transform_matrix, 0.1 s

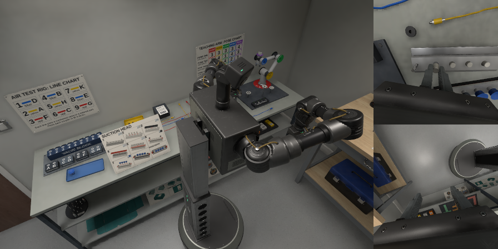R 494 -106 256, 0 0 -100, -100 10 0, 71. L 517 564 82, -1 0 -100, -93 36 1, 15. Base. Camera -361 -652 1248, 24 68 -69, 92 -39 -7
right matrix: -0.096 -0.995 -0.001 0.494 -0.995 0.096 0.001 -0.106 -0.001 0.001 -1.000 0.256; gripper: 0.071
left matrix: -0.363 -0.932 -0.007 0.517 -0.932 0.363 -0.003 0.564 0.005 0.006 -1.000 0.082; gripper: 0.015
base: 0.000 0.000 0.000

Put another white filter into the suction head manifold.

right matrix: -0.096 -0.995 -0.001 0.493 -0.995 0.096 0.002 -0.107 -0.002 0.002 -1.000 0.256
left matrix: -0.367 -0.930 0.001 0.519 -0.930 0.367 0.001 0.567 -0.002 -0.001 -1.000 0.079; gripper: 0.012
